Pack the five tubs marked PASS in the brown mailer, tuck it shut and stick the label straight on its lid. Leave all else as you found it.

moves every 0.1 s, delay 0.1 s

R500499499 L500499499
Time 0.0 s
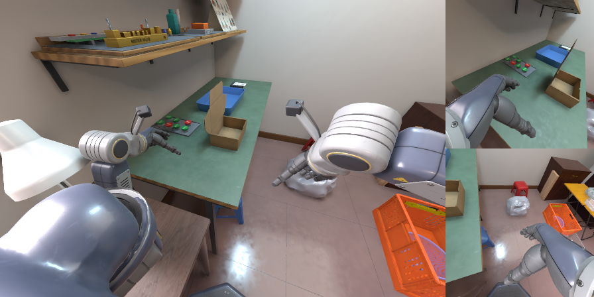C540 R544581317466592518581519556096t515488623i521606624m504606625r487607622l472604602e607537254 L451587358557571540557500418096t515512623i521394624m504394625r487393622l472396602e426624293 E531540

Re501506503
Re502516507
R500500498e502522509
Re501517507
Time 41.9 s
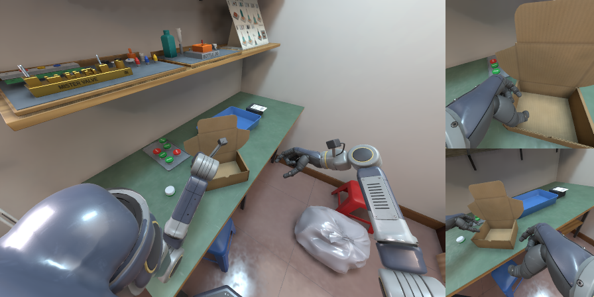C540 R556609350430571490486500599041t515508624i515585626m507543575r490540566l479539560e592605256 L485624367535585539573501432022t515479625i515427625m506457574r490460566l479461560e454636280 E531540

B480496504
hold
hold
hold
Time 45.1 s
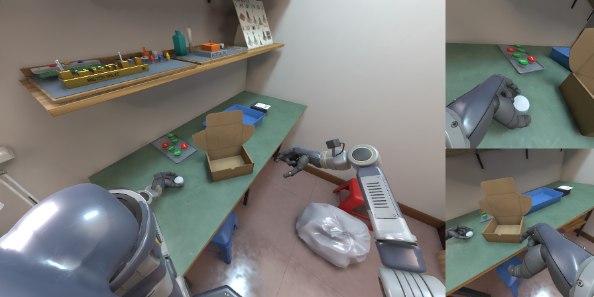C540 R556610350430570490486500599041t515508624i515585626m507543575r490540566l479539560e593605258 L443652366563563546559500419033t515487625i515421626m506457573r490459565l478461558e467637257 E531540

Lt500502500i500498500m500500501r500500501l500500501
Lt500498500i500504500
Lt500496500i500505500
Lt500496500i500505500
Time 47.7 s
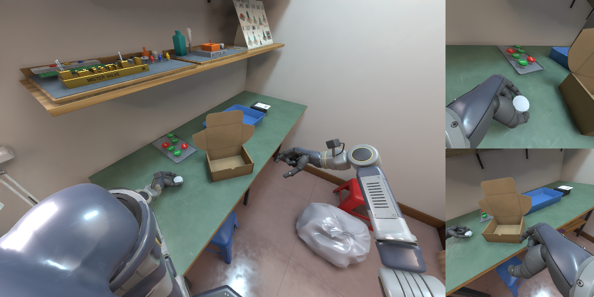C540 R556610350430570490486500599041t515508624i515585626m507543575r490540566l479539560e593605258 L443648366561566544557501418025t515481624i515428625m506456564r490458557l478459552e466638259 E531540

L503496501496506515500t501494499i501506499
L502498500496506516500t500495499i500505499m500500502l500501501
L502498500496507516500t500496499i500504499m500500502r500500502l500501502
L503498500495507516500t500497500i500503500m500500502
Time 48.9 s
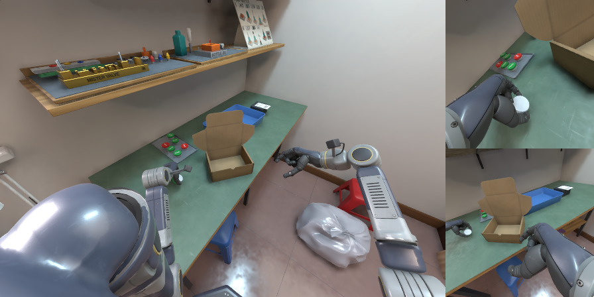C540 R556610350430570490486500599041t515508624i515585626m507543575r490540566l479539560e593605258 L444647366506599515524513404025t515482625i515428625m506456569r490459562l478461556e458638267 E531540

L503499500496506517500t501497499i501503500m500500501r500500501l501500501
L504500500496506517500t501494499i501505500
L504500499496506516500t501492498i501508499m500500499r499500499l500499499
L503500499496507516500t500490498i501510498m500500497r499500497l500499498
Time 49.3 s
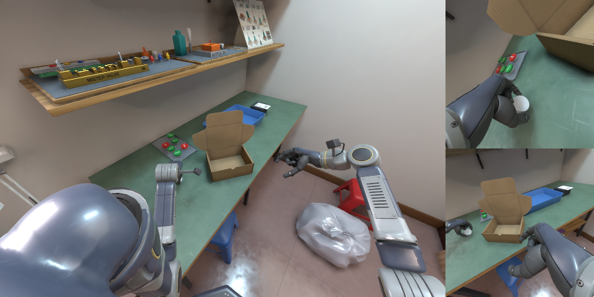C540 R556610350430570490486500599041t515508624i515585626m507543575r490540566l479539560e593605258 L445647367481598509511511401025t515481624i515428626m506456570r490459563l479461557e457638269 E531540

L503500500495507516500t500492499i501508498
L503500500495506516500t500494500m500500497r500499497l500499498
L504501499496506516500i500507499
L503502499496506515500t501491499i501508499
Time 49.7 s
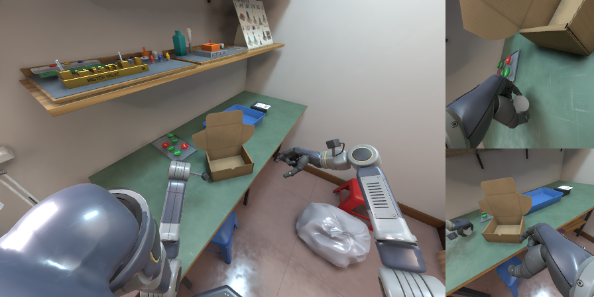C540 R556610350430570490486500599041t515508624i515585626m507543575r490540566l479539560e593605258 L446647367458591505499505400024t515482625i516429625m506456567r490458559l478459554e456638271 E531540

L502505499497505511500m500499498r500499498l501500499
L501508499499503506500t501493499i501507499r500500499
L501508499t500497499i500503499m500500499
L500504499t500501500i499500500m500501501r500500501l500500501
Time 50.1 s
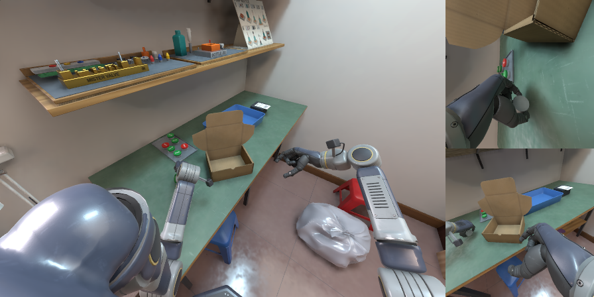C540 R556610350430570490486500599041t515508624i515585626m507543575r490540566l479539560e593605258 L446650367446584504492500400025t515481625i516429626m506455564r490458558l479459553e457638270 E531540

L500500499500500500500t500502500i500499500r500500501
Lt500503500i500497500
Lt500504500i500496500
Lt500507500i500491500m500500503r500501502l500501501
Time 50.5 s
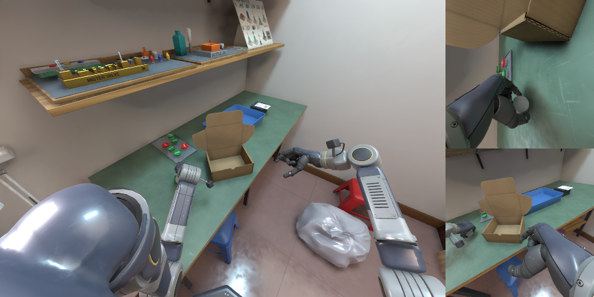C540 R556610350430570490486500599041t515508624i515585626m507543575r490540566l479539560e593605258 L446650367446584504492500400028t515484625i515426626m507456566r490458559l478459554e457638270 E531540

Li500491500m500500505r500502503l500500502
Lm500500506r500502504l500500503
Lm500500505r500502503l500500503
Lm500500504r500501503
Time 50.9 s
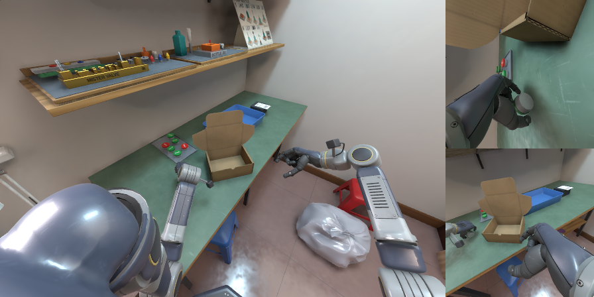C540 R556610350430570490486500599041t515508624i515585626m507543575r490540566l479539560e593605258 L446650367446584504492500400038t515490625i515417626m506457571r490460562l478459556e457638270 E531540

Lr500500502l500500502
hold
Lt500499500r500499501l501500501
Lr500499502l501501502
Ll501501501
L499494499500500499500t500502500i500498500r500500501
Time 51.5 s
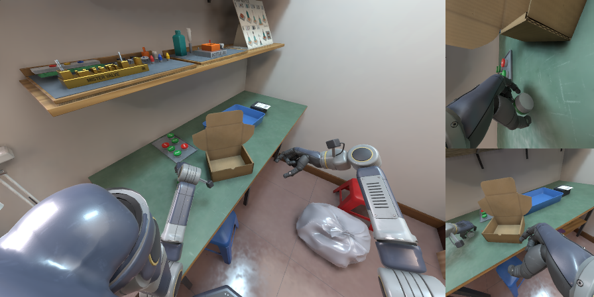C540 R556610350430570490486500599041t515508624i515585626m507543575r490540566l479539560e593605258 L446650367446584504492500400039t515490625i515417625m506457574r490460566l479460559e457638270 E531540

L499485499499500496500
L498483499499500492500e492498515
L498490499498501487500
L497497499497501483500
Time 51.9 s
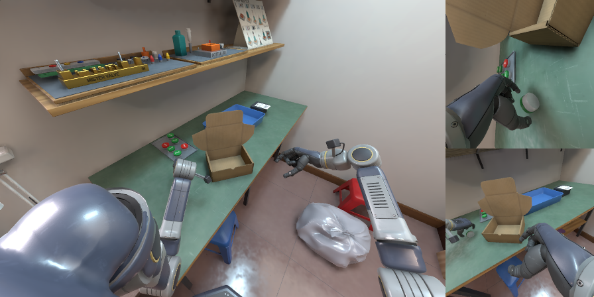C540 R556610350430570490486500599041t515508624i515585626m507543575r490540566l479539560e593605258 L446645367457590503492499400041t515492625i515415625m506457574r490460566l479460559e454638274 E531540

L496498499498501482500
L496498499498501482500
L497498500498501482500
L497499499497501482500
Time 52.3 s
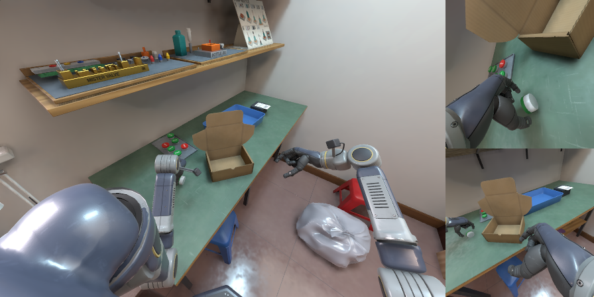C540 R556610350430570490486500599041t515508624i515585626m507543575r490540566l479539560e593605258 L445645367483599500490498401041t515492625i515415625m506457574r490460566l479460559e452637278 E531540

L496499499497501482500
L496500499498501482500
L497500499498501482500
L497500499497501482500
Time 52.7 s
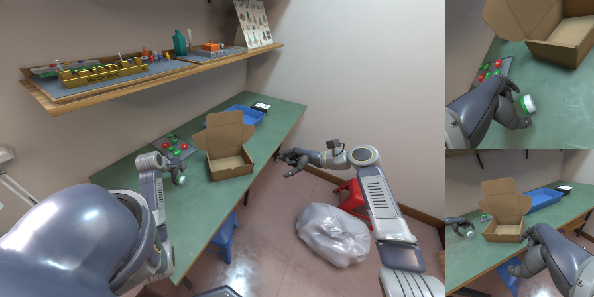C540 R556610350430570490486500599041t515508624i515585626m507543575r490540566l479539560e593605258 L445645366511599496487498401041t515492625i515415625m506457574r490460566l479460559e450636281 E531540

L497499500497501482500
L497500500498501482500
L497500499498501482500
L497501499498501482500
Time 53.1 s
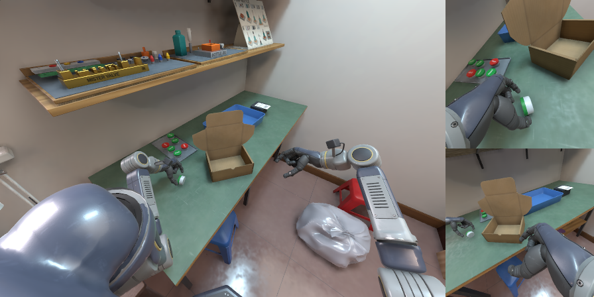C540 R556610350430570490486500599041t515508624i515585626m507543575r490540566l479539560e593605258 L445645367538592492485498401041t515492625i515415625m506457574r490460566l479460559e447635284 E531540

L497501499497501482500
L497501499497501482500
L497501499498501483500
L497501499498501483500
